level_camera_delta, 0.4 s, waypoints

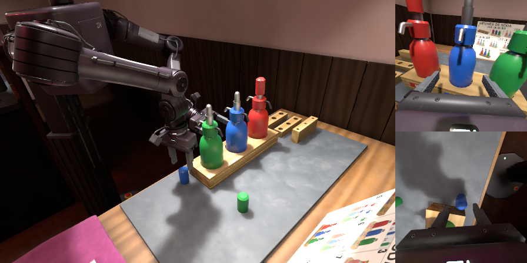R -93 487 587, 0 100 0, -84 0 55, 56. L 56 468 743, 78 22 -59, -60 0 -80, 104. Base. Camera 585, -4 53 85, 100 8 0

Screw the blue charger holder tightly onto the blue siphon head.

R500539501500500500500 L537510472500500500500 B500500500
